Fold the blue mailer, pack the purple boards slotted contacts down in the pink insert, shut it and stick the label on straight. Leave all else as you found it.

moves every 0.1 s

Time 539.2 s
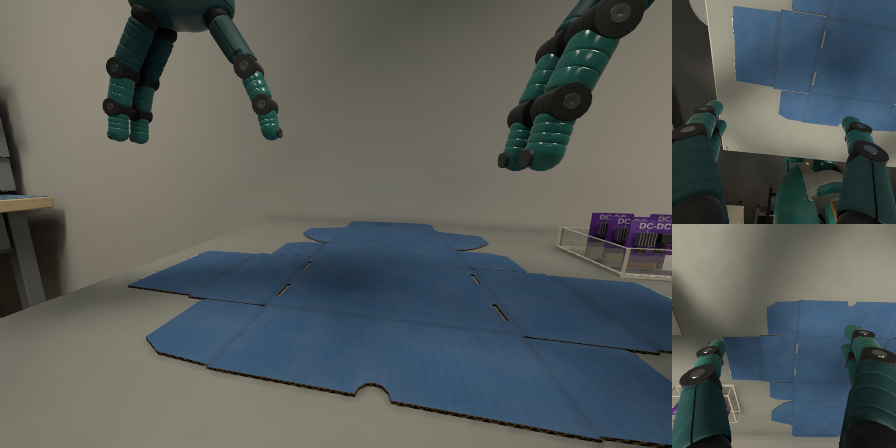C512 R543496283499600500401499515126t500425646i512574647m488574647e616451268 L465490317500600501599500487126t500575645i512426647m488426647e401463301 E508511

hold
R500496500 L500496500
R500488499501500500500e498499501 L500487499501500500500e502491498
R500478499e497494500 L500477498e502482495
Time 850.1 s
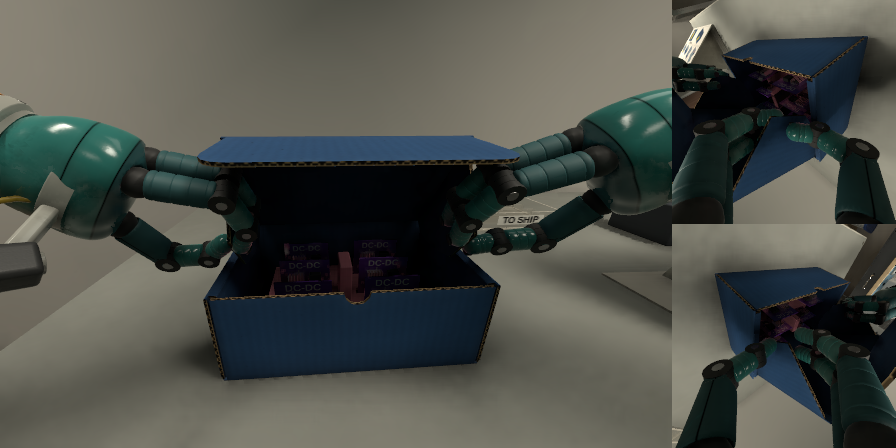C522 R530523304428562531431435470020t500483645i512521647m488518647e632469245 L479527303572558538432569524003t500511625i512491633m488490632e371488247 E500522

R506499489t500494500i500499500
R511497478t500493500i500501500m500504500
R516495475t500492500i500503500m500506500
R518495478t500496500m500505500
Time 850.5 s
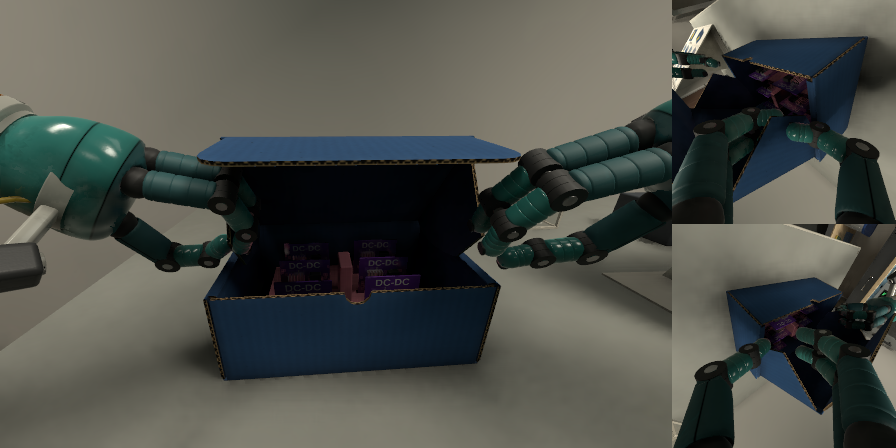C522 R533522297428562531430435469027t500476645i512521647m488521647e635465237 L479527303572558538432569524003t500511626i512491633m488490632e371488247 E500522

R518493487t500491500i500511500m500511500
R517489497499500500500t500484500i500518500m500518500
R518485503496504499500t500477500i500525500m500524500
R519481504492510498500
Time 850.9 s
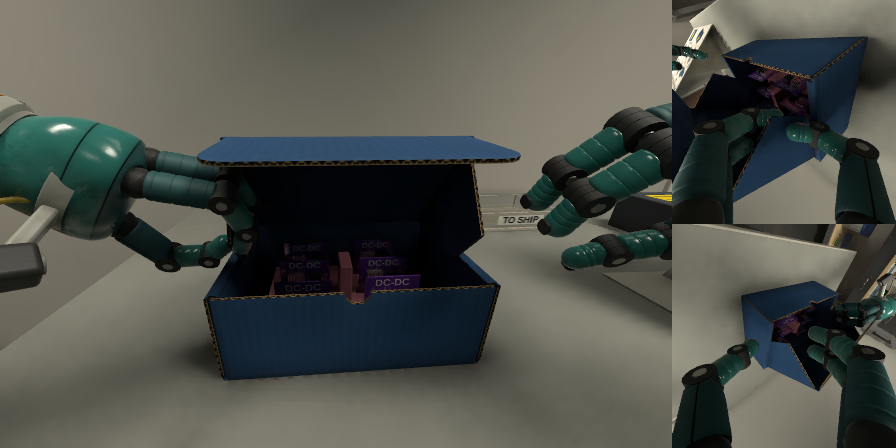C522 R542517293430564532429435473063t500459646i512539647m488539647e637457227 L479527303572558538432569524003t500511626i512491633m488490632e371488247 E500522

R514477506487516497500
R508474508484520495500
R504472510482523494500
R501471511482525494500
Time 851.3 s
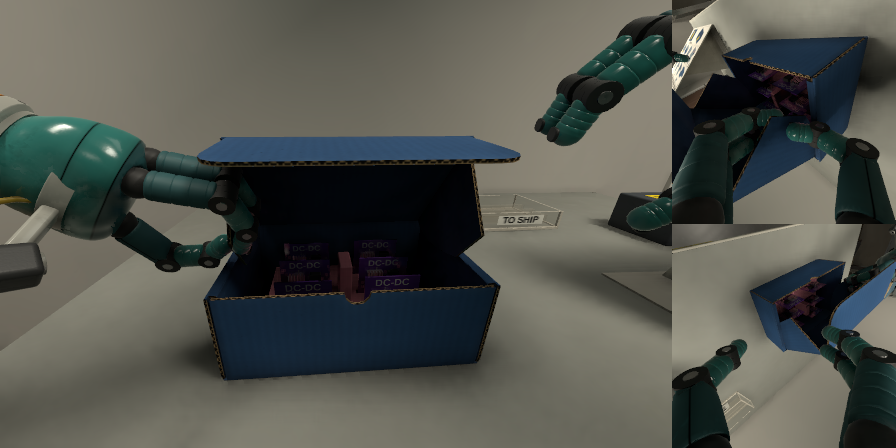C522 R547506296444575534422438510083t500449646i512550647m488549647e636452227 L479527303572558538432569524003t500511626i512491633m488490632e371488247 E500522

R499471511482525495500
R497472512481524495500
R493473512481524494500e481495544
R490473511481524494500e475490545
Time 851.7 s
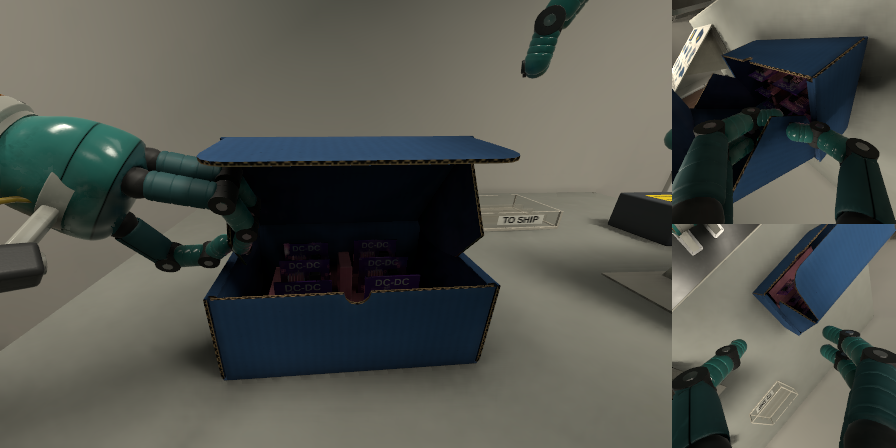C522 R546493300462588528430453554083t500449645i512550647m488549647e630451243 L479527303572558538432569524003t500511626i512491633m488490632e371488247 E500522

R485476510481524494500
R480480510482525494500
R476486509482525494500
R473491507482524495500
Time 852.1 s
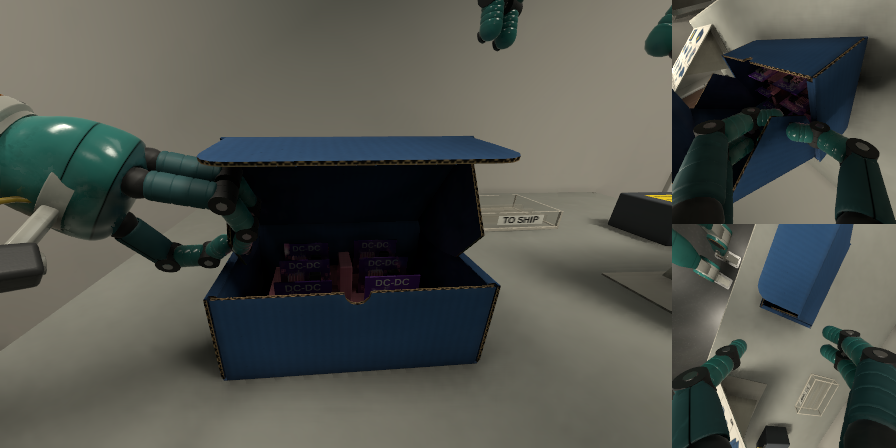C522 R538485304478597512454479586083t500449645i512550647m488549647e615446263 L479527303572558538432569524003t500511626i512491633m488490632e371488247 E500522

R471496505482524495500
R470500503482524494500
R472506501484520495500e464495522
R475512500489515497500
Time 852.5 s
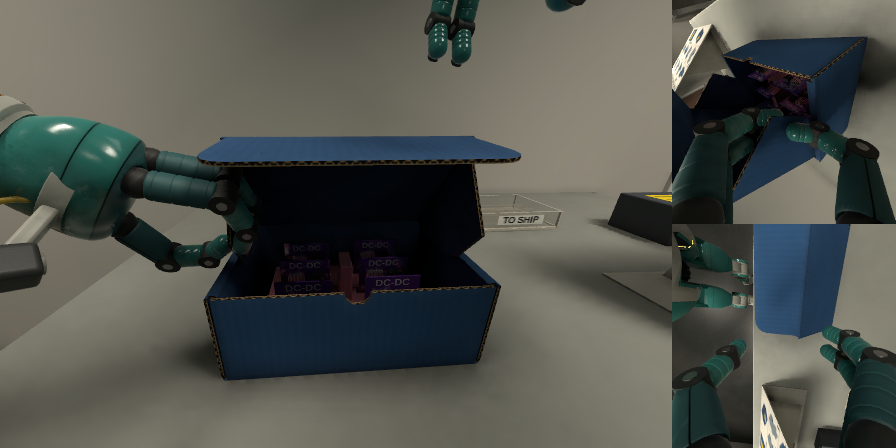C522 R527484305486599493482504598083t500449645i512550647m488549647e598443275 L479527303572558538432569524003t500511626i512491633m488490632e371488247 E500522

R480514498494509499500
R486513498 Lm500515489
R493508499500500500500
R498503500
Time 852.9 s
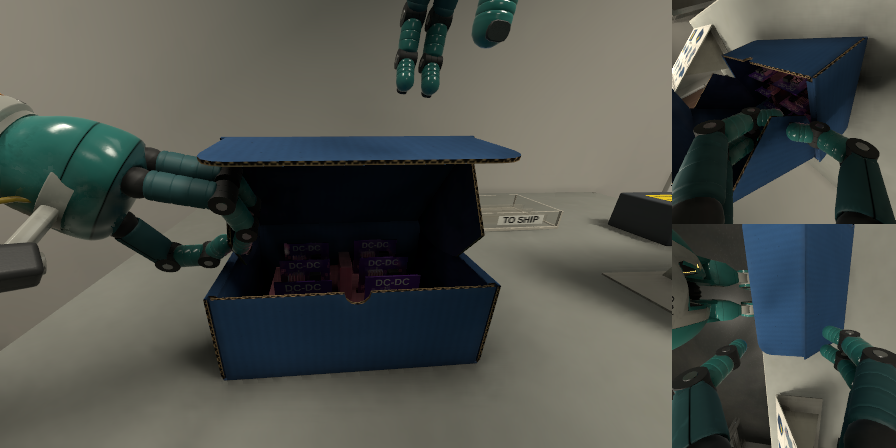C522 R519489304487598487493513599083t500449645i512550647m488549647e592445279 L479527303572558538432569524003t500511626i512491633m488490632e371488247 E500522

hold
hold
R498511501499500500500t500504500i500499500m500499500
R496522501t500507500i500497500m500496500
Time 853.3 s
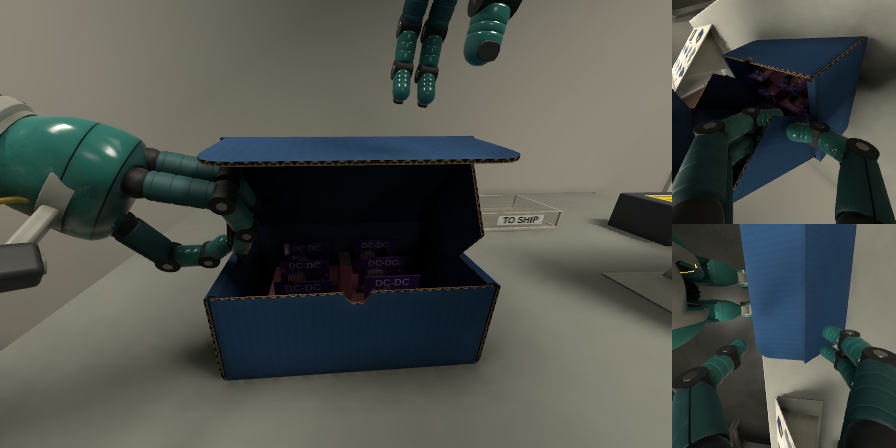C522 R518493304487598486493513599081t500451645i512550647m488549647e592446279 L479527303572558538432569524003t500511626i512491633m488490632e371488247 E500522

R496526502498500500500t500503500i500499500m500499500
R496524501t500504500i500497500m500497500
R497518499t500501500i500496500m500496500
R500511497502499500500
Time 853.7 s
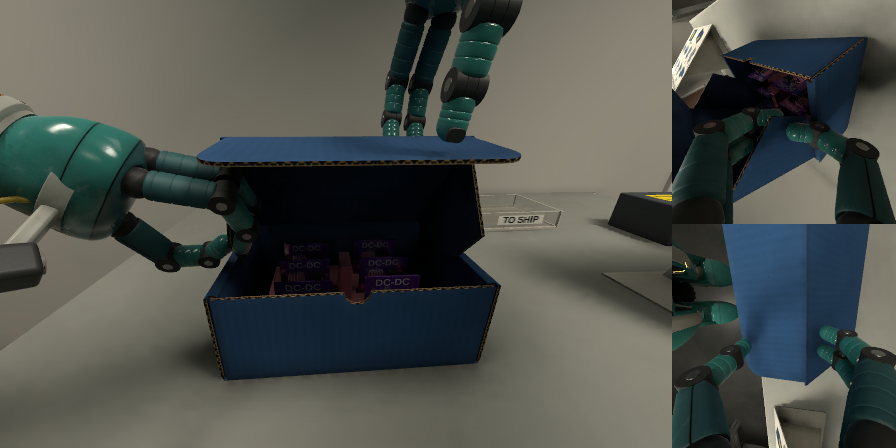C522 R516501304487598484493515599074t500455646i512547647m488546647e591451281 L479527303572558538432569524003t500511626i512491633m488490632e371488247 E500522

R501505499t500502500i500496500m500496500 L501501500
Rt500506500i500494500m500494500 L501500500t500497502i500510492m500512492
Rt500504500i500497500m500496500 L501499500t500499501i500504497m500504498
Rt500498500i500501500m500499500 Lt500501500i500499500m500499500
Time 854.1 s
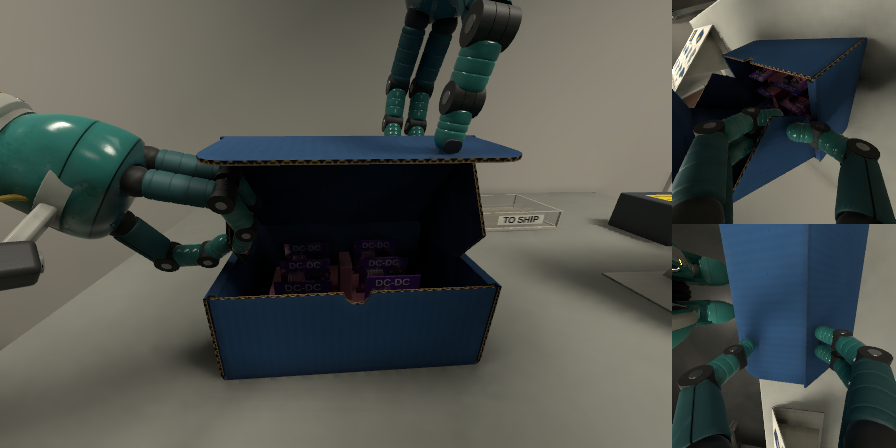C522 R516502304487598486492513599066t500459646i512542647m488543647e592451281 L479527303572558537432569524004t500512626i512491633m488490632e371488247 E500522

Ri500502500m500501500 Lt500502500i500498500m500498500
Lt500503501i500497500m500497500
Lt500503501
hold
R500501500 Lt500502501
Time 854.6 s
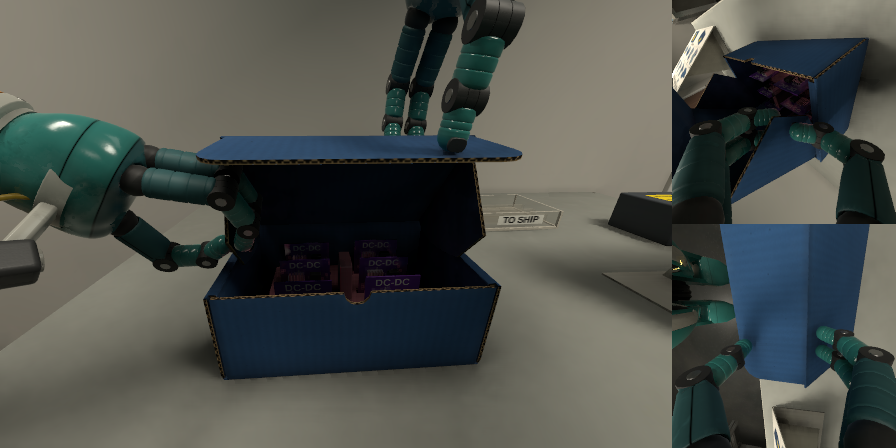C522 R517502304487598486492513599071t500455646i512543647m488544647e592451281 L479527303573558537432569525010t500515626i512488633m488487632e371488247 E500522

hold
hold
L500500498t500502501i500498499m500499499
L497500488
L492500477t500503501i500496499m500497499
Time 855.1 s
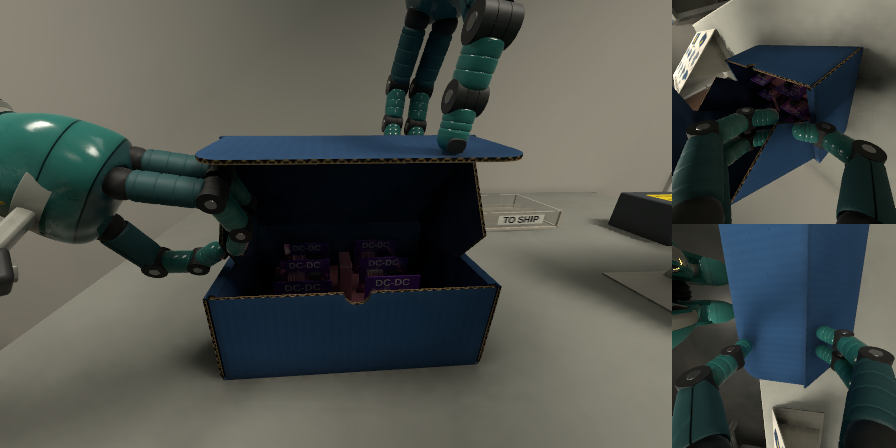C522 R516503304487598486492513599071t500455646i512543647m488544647e592451281 L478527299573558537432569525014t500517627i512486632m488486631e370487245 E500522

L484499475t500509502i500491499m500492500
L477498479t500506502i500495499m500495499
L472494487t500512502i500489499m500489499
L470489497499500501500t500513506i500484504m500484504
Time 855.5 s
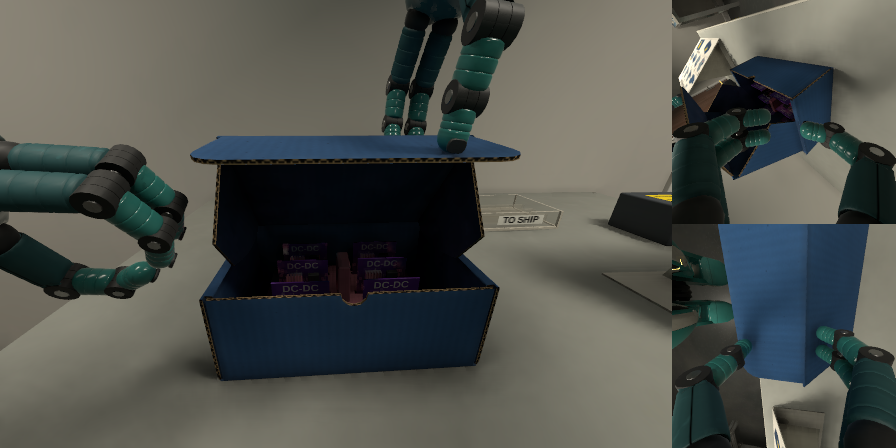C522 R516503303487598486493513599071t500455646i512543647m488544647e592452281 L467524291573558537432569525033t500527629i512477631m488476631e364476234 E500522

L469485512493498507500t500517513i500477515m500477515
L472483526486498514500t500524515i500475515m500475515
L481485538481498519500t500527510i500478509m500478509
Rm500499500 L490490545480498520500t500521504i500484502m500485502
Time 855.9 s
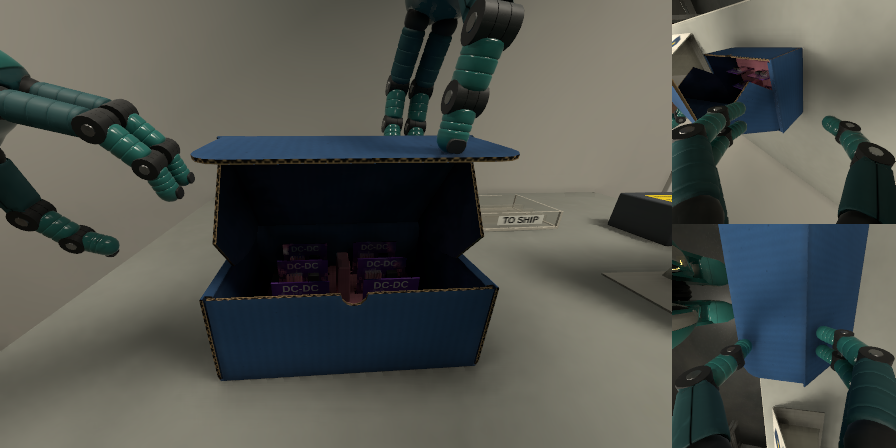C522 R516503304487598486493513599072t500455645i512543647m488544647e592452281 L456518304556579524418556508091t500556645i512448647m488447646e365468239 E500522

L498494550480497521500t500509501i500489500m500489500e539509571
L505498550480497522500t500503500e551502573
L512501546481497521500e560498568
L515503543482497520500e566495559
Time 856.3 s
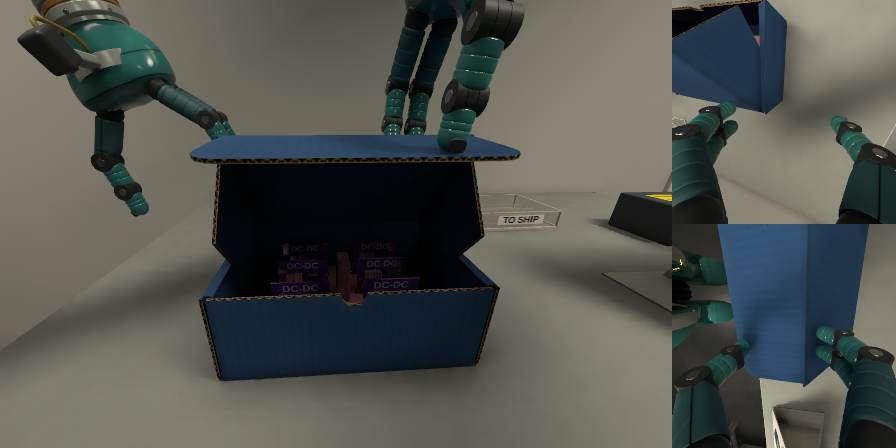C522 R516503304487598486493513599072t500455646i512543647m488544647e592451281 L457518322533594502406533493105t500562646i512440647m488439646e386470269 E500522

Rt500501500 L516505536485497518500
L518506529488497515500
L518508525489497514500
L520510523491498512500
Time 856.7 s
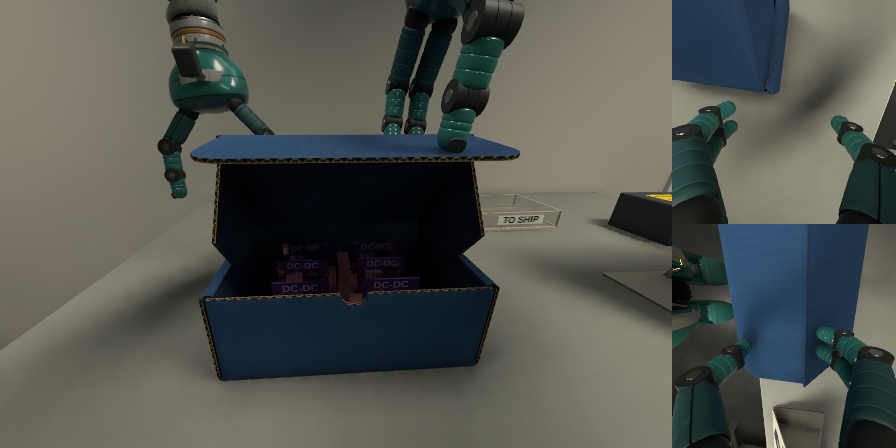C522 R516503304487598486493513599071t500455645i512543647m488544647e592451281 L464520337510597480401507484106t500562646i512440647m488439646e414468286 E500522

L529514520494499509500
L538519515
L543523507500500503500
Rm500499500 L542524499
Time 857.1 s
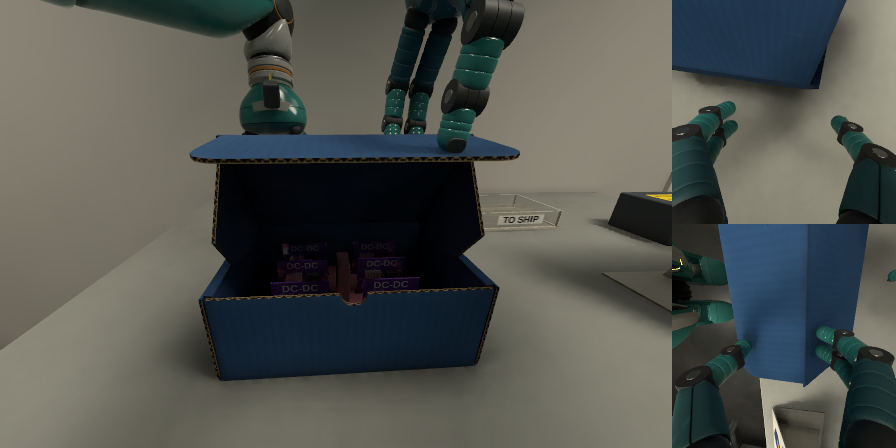C522 R516503304487598486492513599071t500455645i512543647m488544647e592451281 L480529341504597475401500484106t500562646i512440647m488439646e442471290 E500522

L535520495
L527515495
L514508498
hold
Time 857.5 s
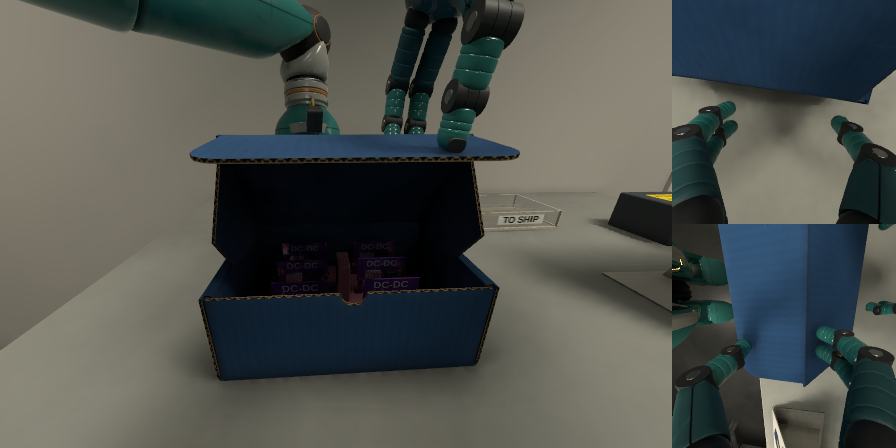C522 R516503304487598486492513599071t500455645i512543647m488544647e592452281 L490534340504597476401500484106t500562646i512440647m488439646e451474289 E500522

hold
Rt500501500i500499500 L500501499
R499502498502501501500m500498500 L504506496
R498505496505501501500t500498500i500502500m500501500 L507511493
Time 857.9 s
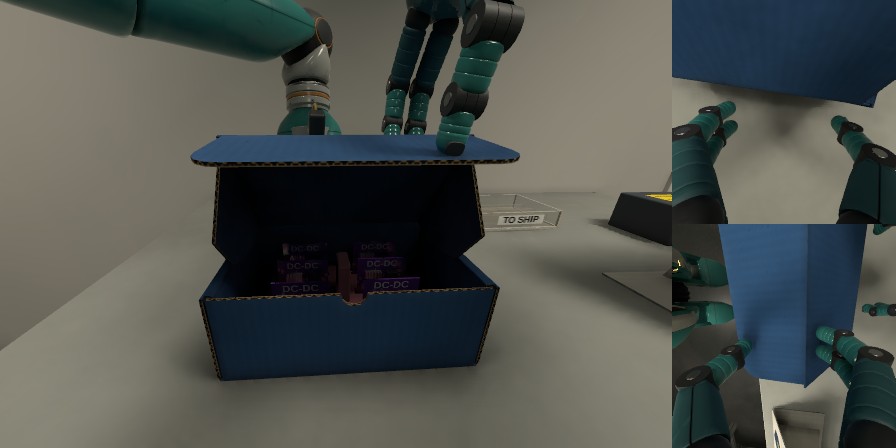C522 R516503303487598489493511599071t500456645i512543647m488544647e592451281 L491535339504597476401500484106t500562646i512440647m488439646e451475289 E500522

R499511495509501500500e507497496 L505510492
R500515496511500500500t500496500i500503500m500502500e509498495 L501506493
R499514498511500501500
R499514501510500501500i500501500 L500501499
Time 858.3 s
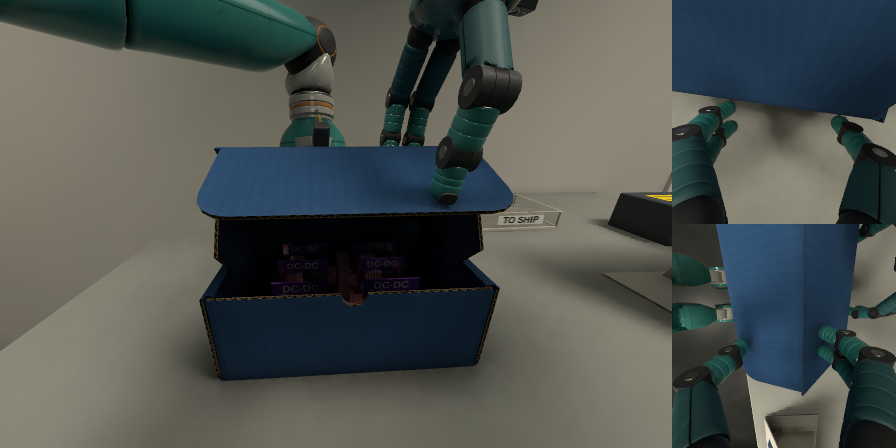C522 R516509302486599504494495600077t500452645i512546647m488546646e596451279 L492538337504597476401500484106t500562646i512440647m488439646e448477290 E500522

R501513503511500501500
R501512504512500501500
R500510505511500501500t500507500i500496500m500495500
R499509506509500501500
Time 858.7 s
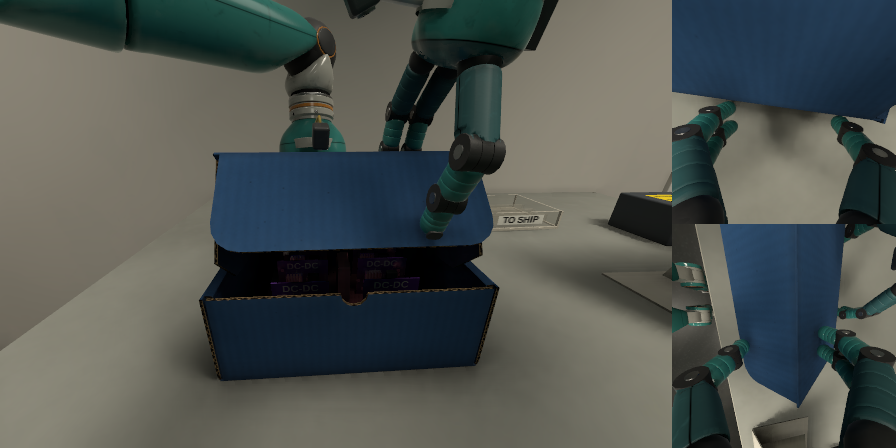C522 R516513304485597519494480598076t500452645i512545647m488546646e598452278 L492538337504597476401500484106t500562646i512440647m488439646e448477290 E500522

R500508507508500500500t500507500i500496500
R500507506509500500500t500507500i500496500m500495500
R500507504509500501500i500496500m500495500
R500506502507500501500t500506500i500496500m500495500
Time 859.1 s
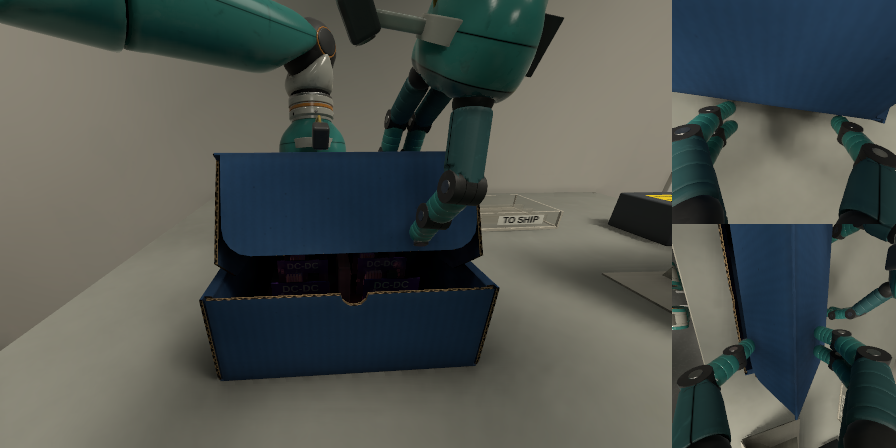C522 R516516307484593533494466594064t500459645i512540647m488541646e599454278 L492538337504597476401500484106t500562646i512440647m488439646e448477290 E500522

R500505501504500500500t500506500i500495500m500494500
Rm500494500
Rt500506499i500495499m500494500
Rm500495500
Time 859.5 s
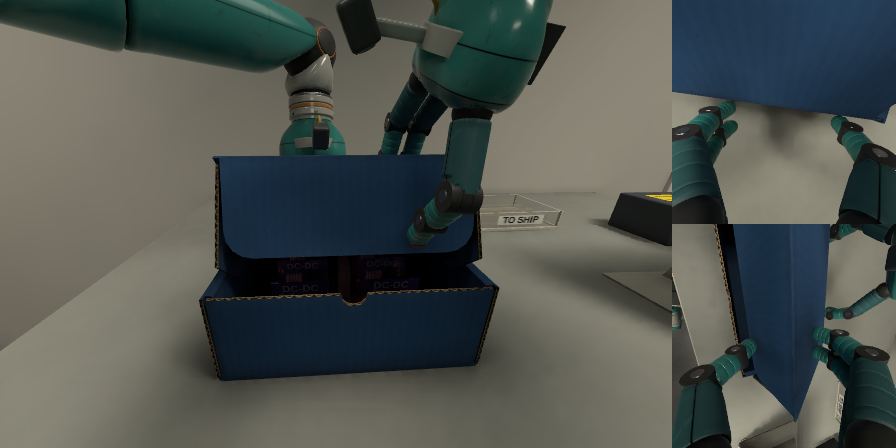C522 R516517307484592535494463593060t500461645i512538647m488539646e599454278 L492538337504597476401500484106t500562646i512440647m488439646e448477290 E500522

R500502500500500500500t500504500i500497500m500497500
R500506497503500501500t500501500i500499500m500499500
R500511494506500501500t500499500i500500501m500501500
R500511493505500500500m500500501e500503501
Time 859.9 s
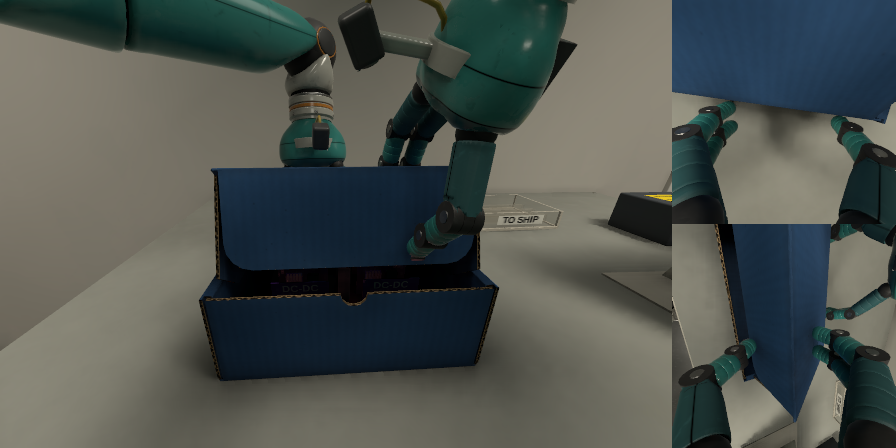C522 R516518306483590540494458591062t500460645i512538647m488540646e600456278 L492538337504597476401500484106t500562646i512440647m488439646e448477290 E500522

R500510494502500500500i500501500m500501500
R500510495t500501500m500499500
R500510494498501499500t500499500i500501500m500501500
R500506494492501497500
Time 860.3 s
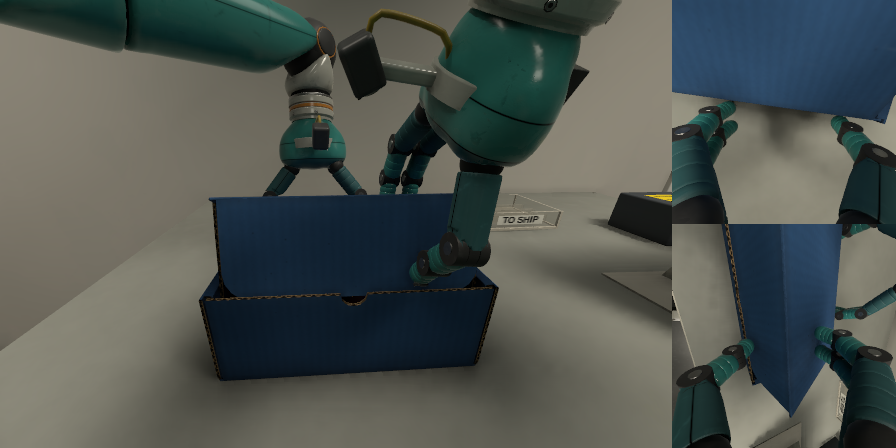C522 R516522303484589542494456590067t500457645i512541647m488542646e599457278 L492538337504597476401500484106t500562646i512440647m488439646e448477290 E500522

R500501494485501495500t500501500m500499500
R500499494482501495500
R500498492480501495500i500498500m500496500
R501498489476501496500i500497500m500495500
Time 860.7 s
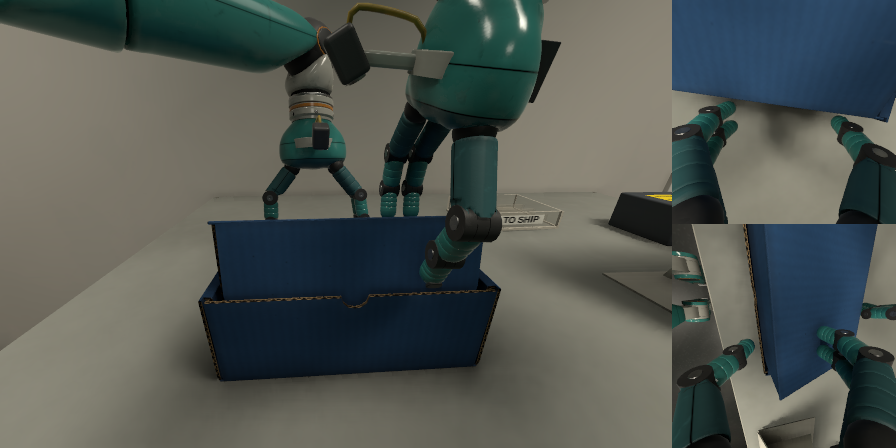C522 R516521299491598516494484598069t500458645i512544647m488545646e595455280 L492538337504597476401500484106t500562646i512440647m488439646e448477289 E500522

R501499487474500497500i500496500m500494500
R500502486475500498500i500495500m500493500
R500505487478500499500
R500508490483500499500i500499500m500494500
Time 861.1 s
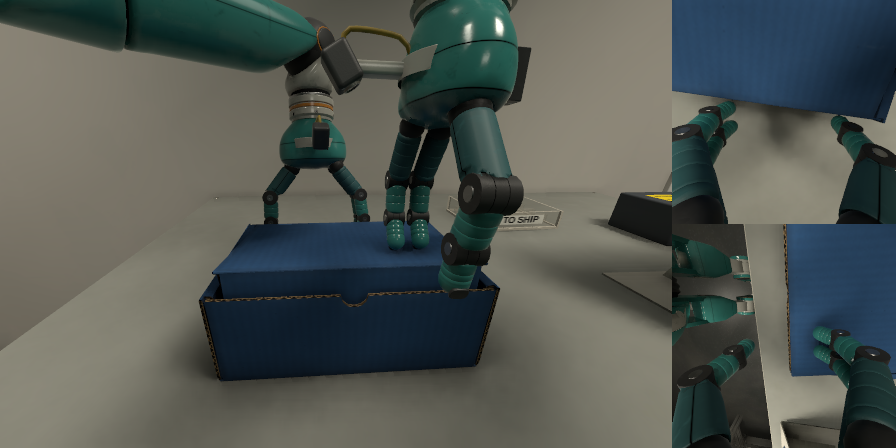C522 R516522294494599485494514599065t500458645i512540647m488542646e592459282 L492538337504597476401500484106t500562646i512440647m488439646e448477289 E500522

R500511493489500500500i500501500
R500511495
R500509498498500500500m500499500
R500505499
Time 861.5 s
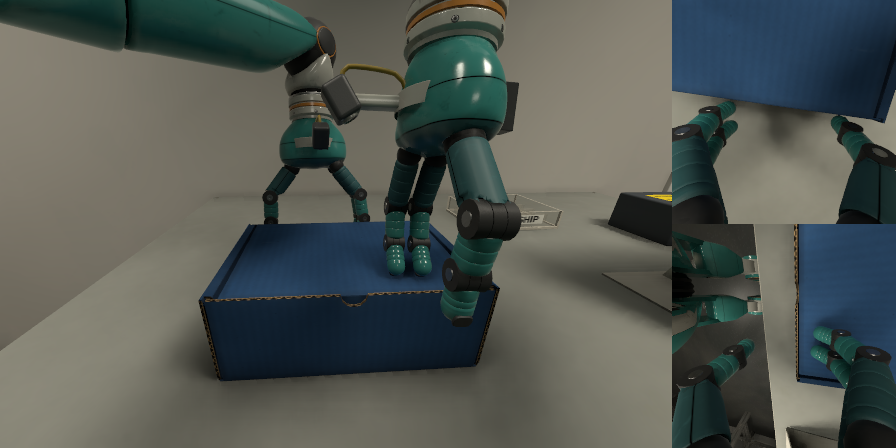C522 R516527292494597475494524597064t500458645i512540647m488538646e591463283 L492538337504597476401500484106t500562646i512440647m488439646e448477290 E500522

Rm500501500e499497500
Ri500501500m500502500
hold
Rm500502500
Rm500502500 Lt500502500i500498500m500498500
Rm500502500 Lt500506501i500493501m500494501
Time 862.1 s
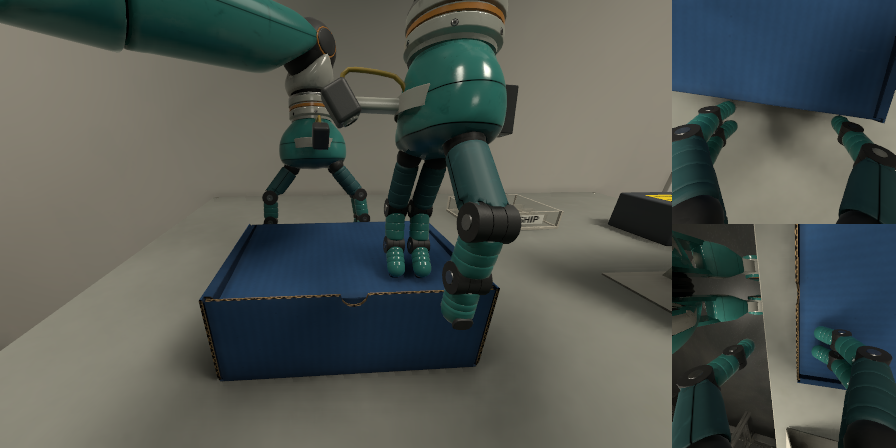C522 R516527292494597475494524597065t500458645i512541647m488539646e591462283 L492538337504597476401500484107t500563646i512439647m488439646e448477290 E500522

Rm500503501 Lt500510500i500490501m500491501
Lt500510500i500490500m500490500
Li500494499
hold
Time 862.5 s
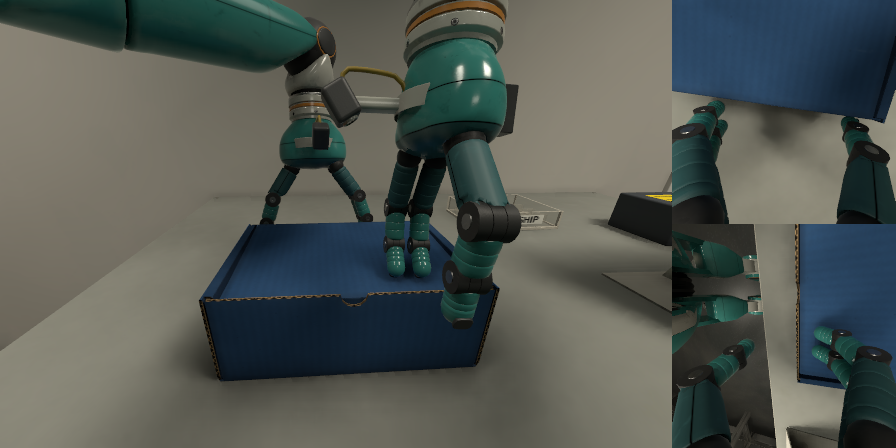C522 R516527292494597475494524597065t500458645i512541647m488540646e591462283 L492538337504597476401500484126t500575646i512427647m488427646e448477290 E500522

Rm500503500 Lm500499500
Rm500504500 Li500499500
R500500500t500504500i500496500m500497500 L500498501t500496499i500505500m500505500
R500496500t500505500i500495500m500495500 L500489504t500488499i500513500m500512500
R500491500t500505500 L502477507501500499500m500512500
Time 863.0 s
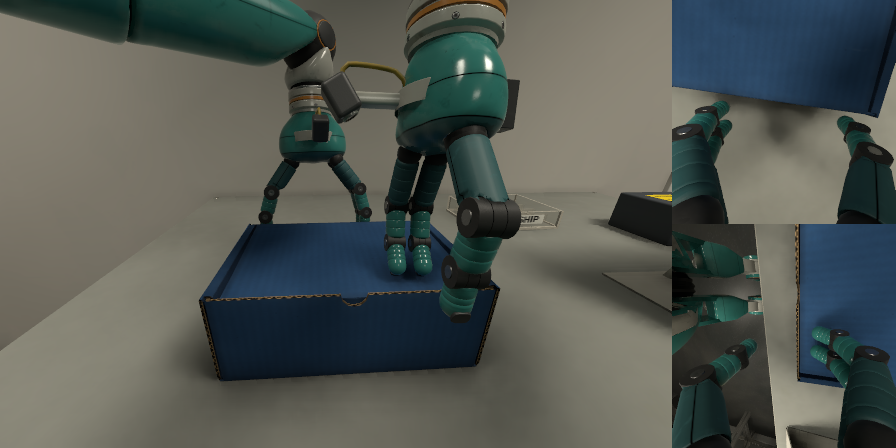C522 R516526292494597475494524597060t500461645i512538647m488538646e591461283 L492536337504597476401500484120t500570646i512433647m488432647e449476290 E500522

R500485500501498500500t500505500i500495500m500495500 L511466511503499493500t500490500i500511500m500511500e504479501
R501482499502495502500t500505500i500495500m500495500 L520461513505498487500t500492500i500512500m500511500
R503481497504486505500t500505500i500495500m500495500 L530466512508496481500t500494500i500512500m500511500
R507482495507477508500t500505500i500495500m500495500 L540476508510495475500t500494500i500512500m500511500
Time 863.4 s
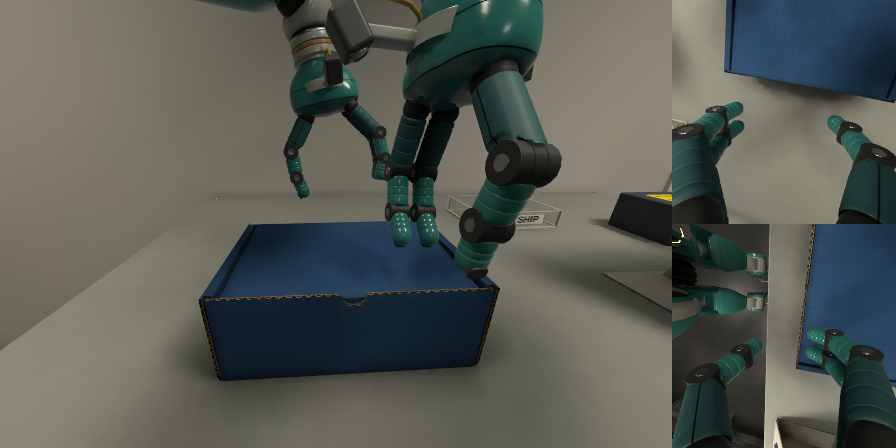C522 R517517291493598479478518596048t500467646i512532647m488532647e592458282 L503519343527595487405524481091t500557646i512449647m488448647e447469290 E500522

R510484493508473509500t500505500i500494500m500495500 L547490503510495473500t500494500i500512500m500511500
R512486491508473509500t500505500i500494500m500495500 L550499499511494473500t500492500i500512500m500511500
R514488490508473510500t500505500i500494500m500495500 L553505497511494473500t500491500i500512500m500512500e480531497
R515489490509473510500t500505500i500494500m500495500 L552507496511494473500t500491500i500512500m500512500
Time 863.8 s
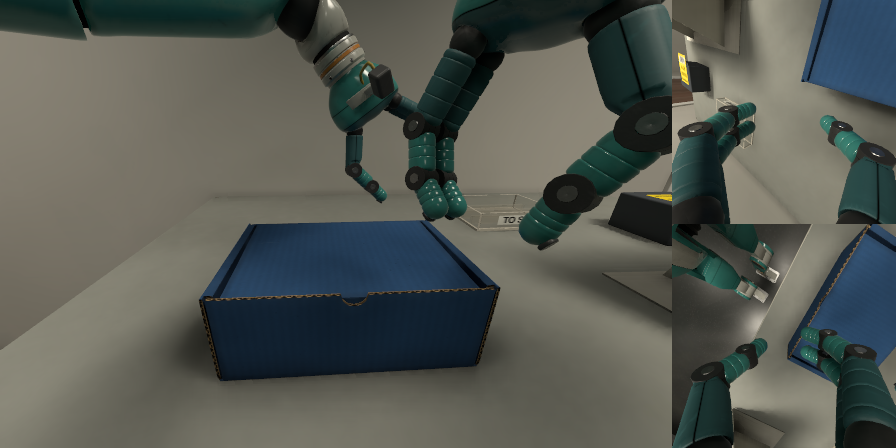C522 R523511287485598488439500579035t500473646i512526647m488526646e603457276 L526518344562578505424562481069t500548646i512463647m488461647e438478290 E500522

R515491489509473509500t500505500i500494500m500495500 L552508495511495473500t500491500i500512500m500512500
R515491489508473509500t500505500i500494500m500495500 L552508495511495473500t500491500i500512500m500512500
R515491489508472509500t500505500i500494500m500495500e526499477 L544507496509495477500t500489500i500510500m500512500
R515491489508473509500t500505500i500494500m500495500e525498475 L533505496507496482500t500488500i500505500m500506500
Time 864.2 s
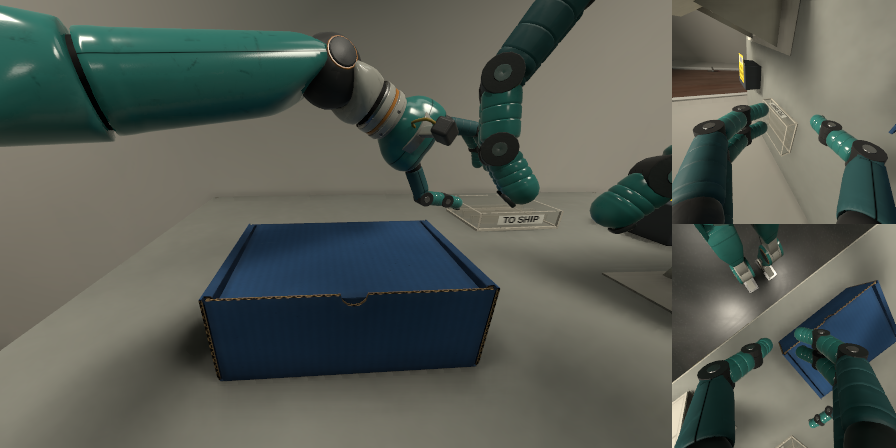C522 R529507282475597494413480546023t500479645i512519647m488520646e614457267 L547520343584550520452587487044t500536646i512476647m488475647e439495286 E500522

R515491489508473509500t500505500i500494500m500495500 L519503497504498490500t500488500i500504500m500505500
R516492490508472510500t500505500i500494500m500495500 Lt500488500i500502500
R515492490508472510500t500505500i500494500m500495500 L500501500501500499500t500497499i500504499m500505499
R515491490508473509500t500505500i500494500m500495500 L500501500t500497500i500501500m500501500
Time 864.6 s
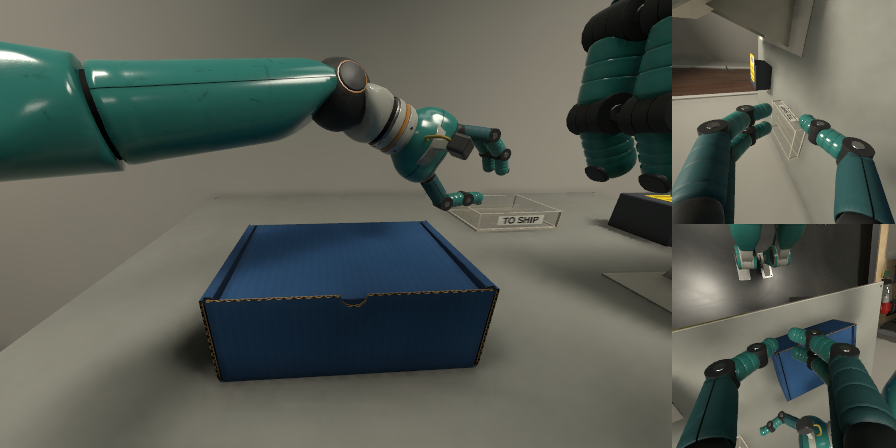C522 R536503278463593494407463504011t500485645i512512647m488514647e625458254 L550521342587544522457590489029t500526645i512480646m488480647e440500285 E500522

R512492491507477507500t500505500i500494499m500495500 Lt500496499i500502499m500503499
R509495493505483506500t500505500i500494499m500495500 Lt500490498i500505499m500506499
R505497496503490504500t500505500i500495500m500495500 Lt500499500i500501500m500501500
R502499499t500505500m500495500 Lt500501501i500498501m500497501
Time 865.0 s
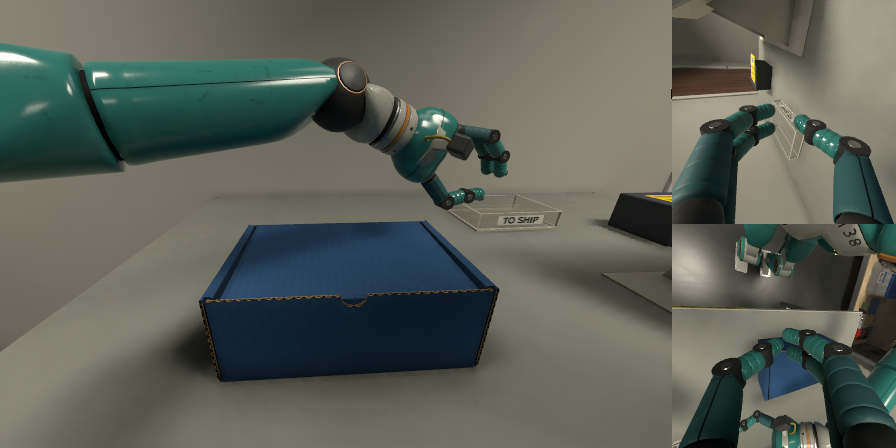C522 R539501275458590492412457481000t500491646i512506647m488509647e630458246 L550521342587544522458590490021t500521645i512482646m488483646e440500285 E500522

Rt500504500i500498500m500495500 Lm500496501
Rt500503499i500497499m500498499
Rt500508496i500493497m500494497 Lm500499500
Rt500513493i500489495m500490495 Li500499500 B501498499
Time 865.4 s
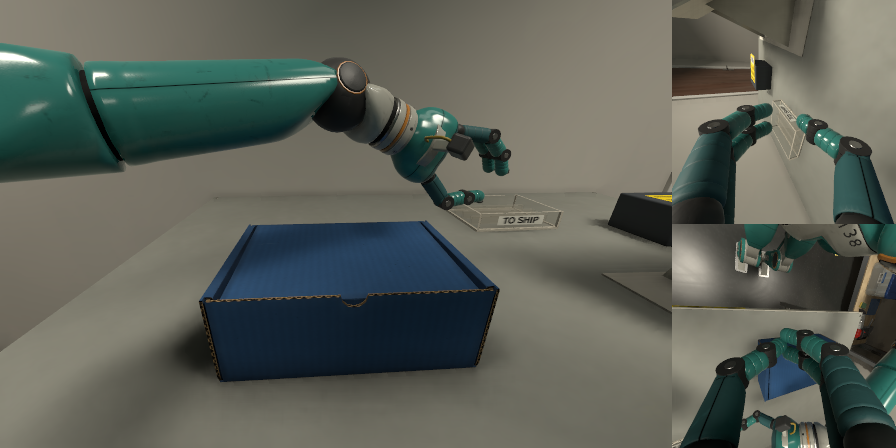C522 R539501275458590492411457481000t500496644i512503646m488505645e630458246 L550521342587544522458590490026t500523646i512480647m488479647e440500285 E500522

B502493498
Rt500505498i500496498m500497499 B504489497
Rt500501500i500499499m500501500 B506484495
B508480494
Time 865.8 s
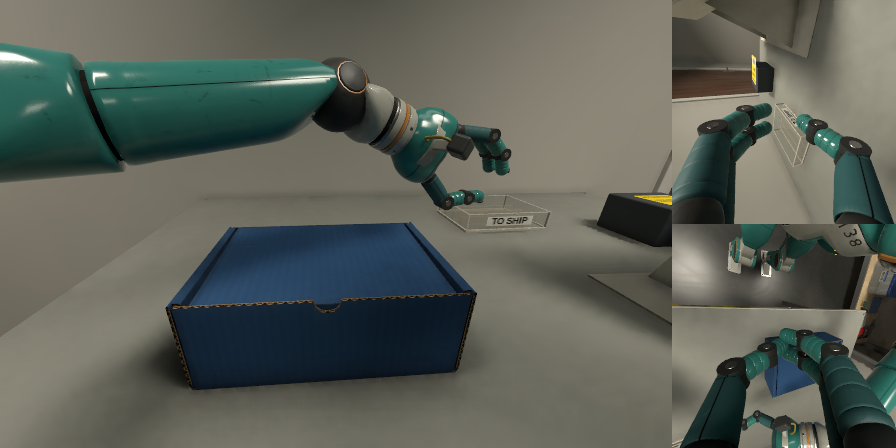C522 R539501275458591492411457482000t500496645i512504646m488505646e629458246 L550521342587544522458590490027t500523646i512479647m488479647e439500284 E500522

Rt500501499i500499499 B509477493
Rt500501499m500499500 B510473492
B511470490
Ri500497500 B511468490
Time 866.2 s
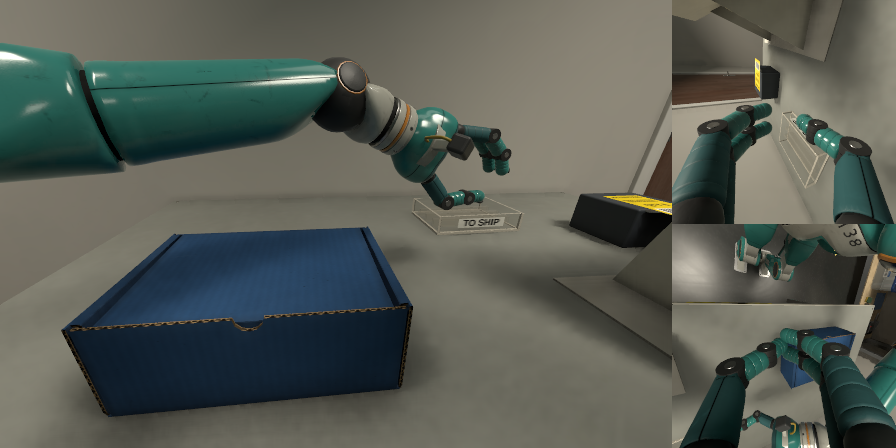C522 R539501275458590492411457482000t500495644i512504646m488505646e628458246 L550521342587544522458590490027t500523646i512479647m488479647e438500284 E500522

B512466489
B513464489
Ri500498499 B514464489
B514463489
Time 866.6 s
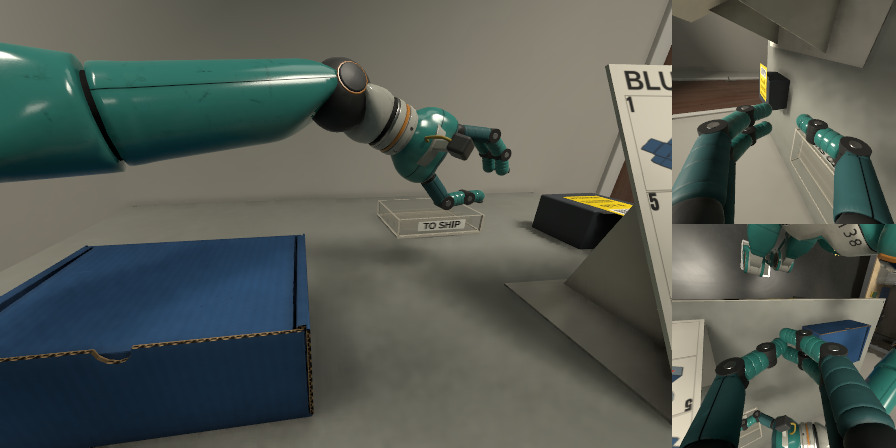C522 R539501275458590492411457482000t500495644i512503647m488505646e628458246 L550521342587544522457590490027t500523646i512479647m488479647e438500283 E500522

B513463488
B513464488
B513466489
B512468490
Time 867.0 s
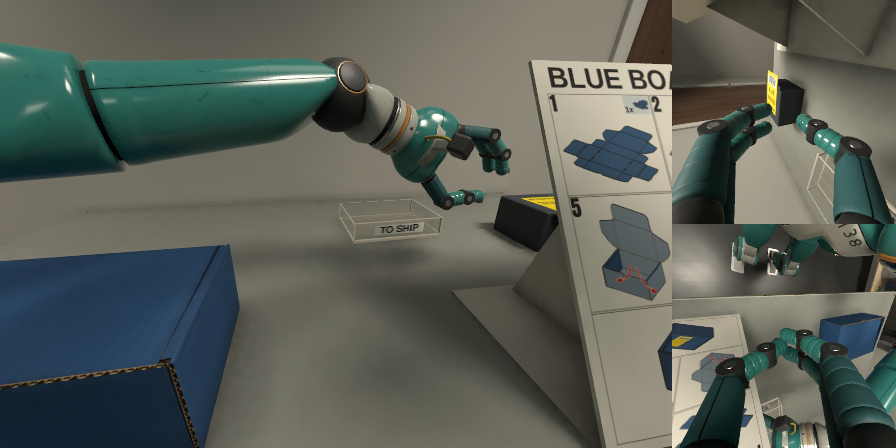C522 R539501275458590492411457482000t500495644i512503646m488505646e628458246 L550521342587544522457590490027t500523646i512479647m488479647e438500284 E500522

B511470491
B510473492
B508476493
B507480494
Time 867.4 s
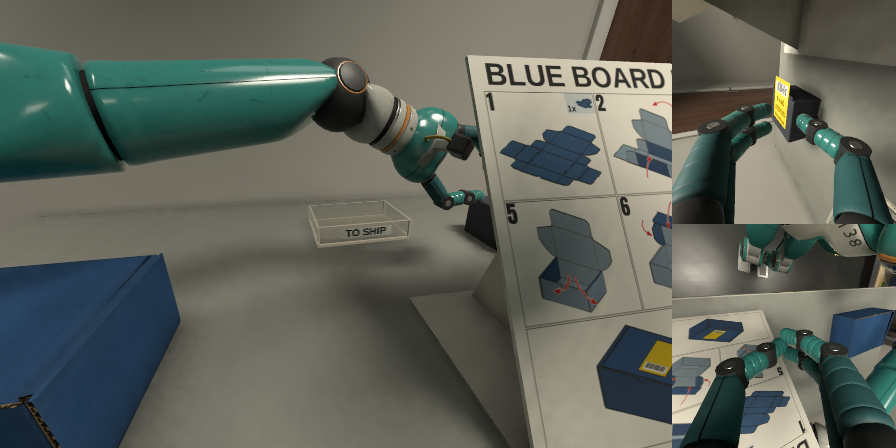C522 R539501275458590492411457482000t500495644i512503646m488505646e630458246 L550521342587544522457590489027t500523646i512479647m488479647e440500284 E500522

B506485495
B504489496
B502493498
hold
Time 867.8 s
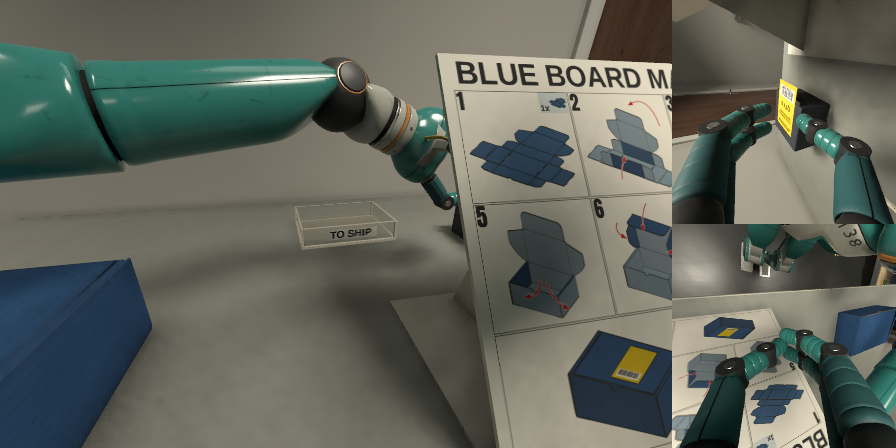C522 R539501275458590492412457482000t500495644i512503646m488505646e630458246 L550521342587544522457590489027t500523646i512479647m488479647e440500284 E500522

hold
hold
hold
hold
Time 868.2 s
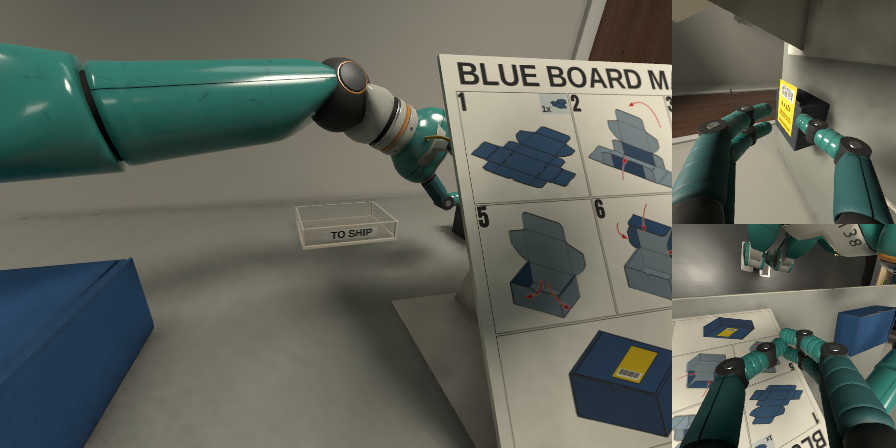C522 R539501275458590492411457482000t500495644i512503646m488505646e630458246 L550521342587544522458590490027t500523646i512479647m488479647e441500285 E500522

hold
E490501
E465502
E431504
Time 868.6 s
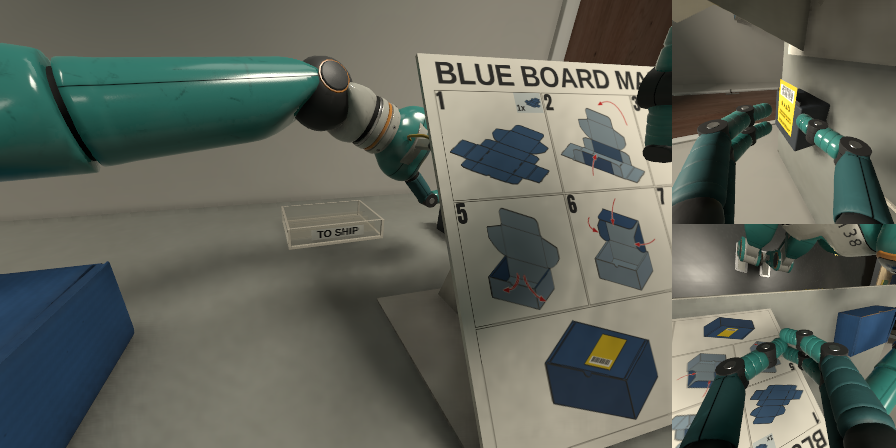C522 R535501278459590488413457474000t500495644i512503646m488505646e628457257 L541521346585544529459590486027t500523646i512479647m488479647e436500280 E495522

E402505
E388506
E393506
E417505
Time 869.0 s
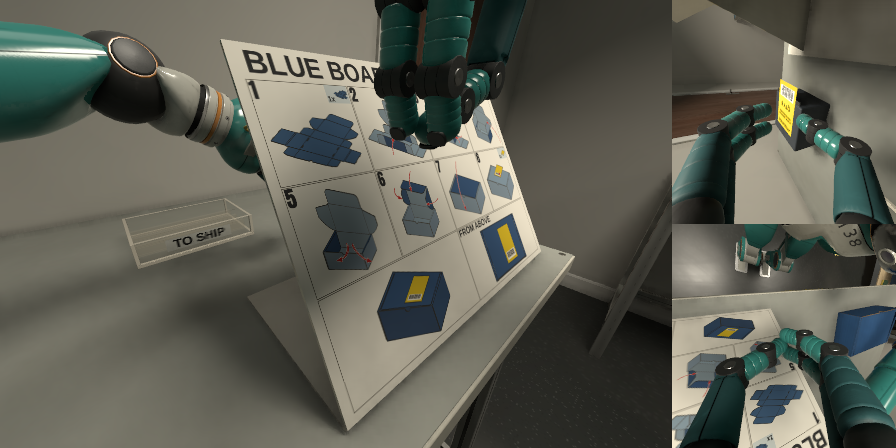C524 R509501289468590471434457438000t500495644i512503646m488505646e602457311 L484521352563544564469590469027t500523646i512479647m488479647e420499246 E469524

E451503
hold
hold
hold
